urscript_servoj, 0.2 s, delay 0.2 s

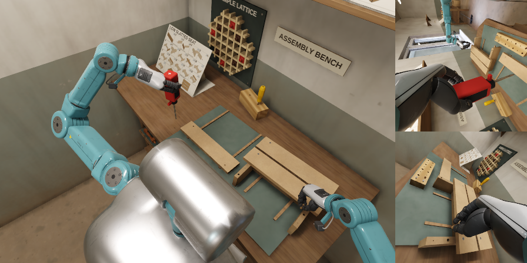R joints 79 60 -68 116 86 -62 -1, 466 -186 170, 0 1 -100, 57 82 1, 0, tips 15 39 125, 24 53 126, 6 53 125. L joints 125 95 -66 115 123 -76 -71, 379 377 452, 79 6 -61, -7 100 0, 36, tips 15 -21 124, 24 -72 126, 6 -71 125. Torso joints 315. Base. Camera -25 -134 959, 47 44 -77, 69 -73 0
servoj([1.3799, 1.0398, -1.1880, 2.0187, 1.4983, -1.0853, -0.0258]) # right
rq_move(255) # right
set_thumb([0.015, 0.039, 0.125]) # right
set_index([0.024, 0.053, 0.126]) # right
set_middle([0.006, 0.053, 0.125]) # right
servoj([2.1790, 1.6590, -1.1584, 2.0143, 2.1543, -1.3304, -1.2437]) # left
rq_move(160) # left
set_thumb([0.015, -0.021, 0.124]) # left
set_index([0.024, -0.072, 0.126]) # left
set_middle([0.006, -0.071, 0.125]) # left
set_torso([0.315])
set_base([0.000, 0.000, 0.0000])

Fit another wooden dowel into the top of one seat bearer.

servoj([1.3048, 1.0739, -1.2011, 1.9559, 1.4904, -1.0201, -0.1268]) # right
set_thumb([0.015, 0.040, 0.124]) # right
set_index([0.024, 0.052, 0.125]) # right
set_middle([0.006, 0.052, 0.125]) # right
servoj([2.1802, 1.6577, -1.1563, 2.0140, 2.1539, -1.3328, -1.2411]) # left
rq_move(201) # left
set_thumb([0.020, -0.057, 0.111]) # left
set_index([0.021, -0.052, 0.120]) # left
set_middle([0.006, -0.053, 0.118]) # left
